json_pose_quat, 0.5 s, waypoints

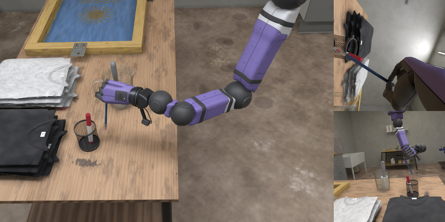R 559 -181 1087, 6 -93 -37, 95 -6 32, 0, tips 18 39 103, 20 54 103, 7 33 72, -8 29 66, -17 31 59. Base. Camera 723 707 1879, -28 -64 -72, -90 43 -3
{"arm": {"position": [0.559, -0.181, 1.087], "rotation": [0.470, 0.661, 0.498, -0.306], "gripper": 0.000, "thumb": [0.018, 0.039, 0.103], "index": [0.020, 0.054, 0.103], "middle": [0.007, 0.033, 0.072], "ring": [-0.008, 0.029, 0.066], "little": [-0.017, 0.031, 0.059]}, "base": [0.000, 0.000, 0.000]}

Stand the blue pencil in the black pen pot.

{"arm": {"position": [0.608, -0.175, 1.116], "rotation": [0.534, 0.576, 0.491, -0.377], "thumb": [0.018, 0.040, 0.101], "index": [0.020, 0.052, 0.102], "middle": [0.007, 0.033, 0.074], "ring": [-0.008, 0.030, 0.066], "little": [-0.016, 0.031, 0.061]}}
